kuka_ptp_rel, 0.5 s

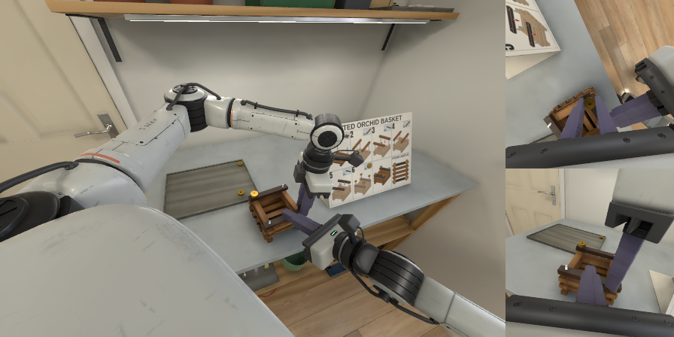R joints 70 22 -98 104 -139 16 -151, 417 183 100, 19 89 -41, 98 -21 1, 0. L joints 94 38 -97 99 92 -85 15, 469 164 100, 0 0 -100, -72 -69 0, 24. Torso joints 396. Base. Head 43 40. Camera 131 58 525, 56 52 -64, 68 -73 0

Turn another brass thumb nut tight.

R: PTP_REL {A1 0.07, A2 -0.01, A3 -0.01, A4 0.01, A5 0.06, A6 0.02, A7 0.01}
L: PTP_REL {A1 -0.51, A2 -0.10, A3 0.70, A4 -0.10, A5 -0.36, A6 -0.60, A7 -60.32}
L: GRIP(0.0)
